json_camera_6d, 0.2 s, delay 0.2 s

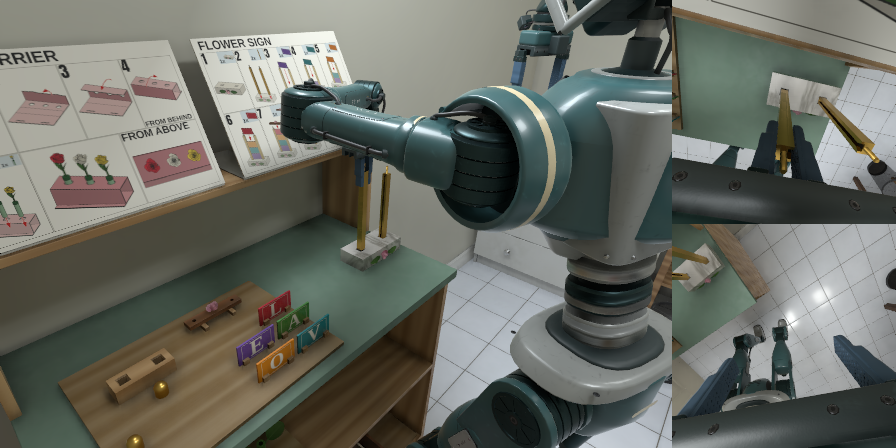R 445 -301 950, -1 88 47, 89 -20 40, 110. L 68 -110 1062, -1 88 47, 69 -34 64, 16. Base. Camera 639, 1 -88 -47
{"right": {"position": [0.445, -0.301, 0.950], "rotation": [-0.450, -0.422, 0.787, 0.893, -0.203, 0.402], "gripper": 0.110}, "left": {"position": [0.068, -0.110, 1.062], "rotation": [-0.726, -0.327, 0.605, 0.688, -0.336, 0.643], "gripper": 0.016}, "base": [0.000, 0.000, 0.000]}

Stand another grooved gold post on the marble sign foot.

{"right": {"position": [0.446, -0.301, 0.950], "rotation": [-0.450, -0.422, 0.787, 0.893, -0.202, 0.402], "gripper": 0.110}, "left": {"position": [0.067, -0.085, 1.075], "rotation": [-0.726, -0.327, 0.605, 0.688, -0.335, 0.644], "gripper": 0.001}, "base": [0.000, 0.000, 0.000]}
